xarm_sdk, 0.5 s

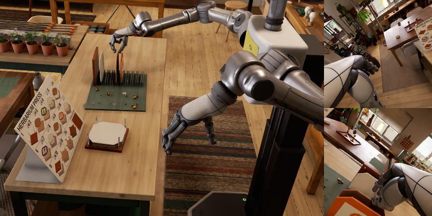R 709 -568 202, 20 0 -98, 98 2 20, 10, tips 16 38 135, 26 64 135, 7 64 135, -11 43 71. L 403 614 514, 0 0 -100, -97 -26 0, 104, tips 9 10 133, 25 -112 135, 6 -113 135, -11 -113 131. Base. Camera 507 1358 1107, -3 -83 -55, -100 0 6
right.set_servo_cartesian([708.7, -568.1, 201.6, 168.7, 0.0, 90.9])
right.set_gripper_position(82)
right.move_thumb(16.4, 37.7, 134.6)
right.move_index(25.6, 64.0, 135.5)
right.move_middle(7.1, 63.7, 135.4)
right.move_ring(-10.9, 43.4, 71.0)
left.set_servo_cartesian([403.1, 613.6, 513.7, 179.9, -0.2, -74.8])
left.set_gripper_position(850)
left.move_thumb(8.8, 9.9, 133.1)
left.move_index(24.9, -112.4, 134.9)
left.move_middle(6.5, -112.6, 135.3)
left.move_ring(-11.4, -113.2, 131.3)
base.move(0.0, 0.0, 0.0)

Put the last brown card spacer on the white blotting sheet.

right.set_servo_cartesian([708.8, -567.5, 182.2, 168.7, 0.0, 90.9])
right.move_thumb(16.8, 38.4, 134.7)
right.move_ring(-10.9, 43.2, 71.1)
left.set_servo_cartesian([403.0, 613.6, 513.8, 179.9, -0.2, -74.9])
base.move(0.2, 0.0, 0.0)
